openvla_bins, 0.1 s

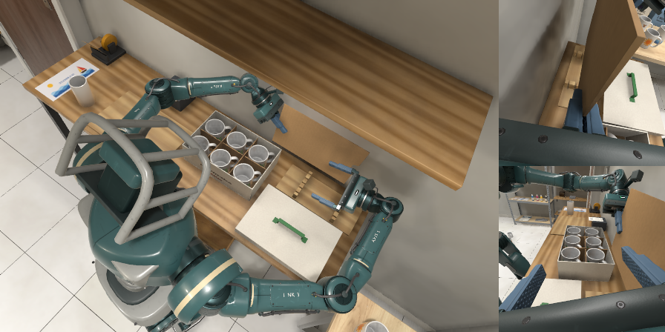R 237 46 1006, -82 -40 41, 51 -84 21, 110. L 127 -134 1146, 62 72 32, -54 68 -49, 2. Base. Camera 1149, 11 -50 -86

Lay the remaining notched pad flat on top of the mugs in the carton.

128 128 128 128 128 128 255 116 124 125 119 118 130 0 128 128 128
